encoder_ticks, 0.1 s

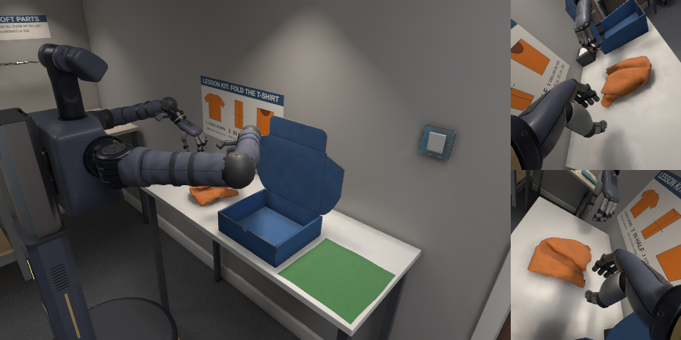R joints 96 58 -98 102 116 -50 -36, 528 -180 956, 3 8 -100, 35 93 9, 43, tips 15 18 124, 21 76 125, 4 76 125, -13 76 122, -28 78 109. L joints 70 43 -63 103 89 -65 -15, 530 86 957, 3 -8 -100, -36 93 -9, 43, tips 15 -18 124, 21 -76 125, 4 -76 125, -13 -76 122, -28 -78 109. Torso joints 643. Base. Camera -269 -1077 1549, 64 63 -44, 70 -71 1
3142,2711,928,3203,3365,1481,1641,43,15,18,124,21,76,125,4,76,125,-13,76,122,-28,78,109,2842,2537,1331,3216,3058,1310,1874,43,15,-18,124,21,-76,125,4,-76,125,-13,-76,122,-28,-78,109,643,0,0,2048

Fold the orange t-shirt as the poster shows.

3144,2709,918,3213,3341,1498,1675,43,15,18,124,21,76,125,4,76,125,-13,76,122,-28,78,109,2850,2522,1321,3214,3024,1314,1922,38,15,-20,124,21,-75,125,4,-76,125,-13,-76,122,-28,-79,109,643,0,0,2048
